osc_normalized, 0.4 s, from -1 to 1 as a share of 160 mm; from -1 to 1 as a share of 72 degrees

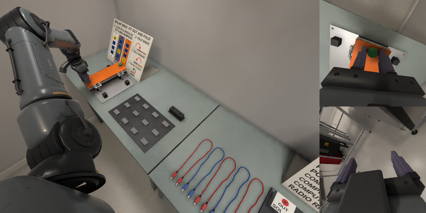R -416 -257 949, -78 -20 -59, 15 86 -49, 94. L -35 854 876, 0 0 -100, -58 82 0, 33. Base. Head 72 52. Camera 184 71 1462, 20 59 -78, 95 -32 0

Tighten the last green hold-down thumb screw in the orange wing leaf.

[0.000, 0.000, 0.000, 0.000, 0.000, 0.000, -1.00, 0.000, 0.000, 0.000, 0.000, 0.000, -0.006, 0.69, 0.000, 0.000, 0.000, 0.000, 0.000]
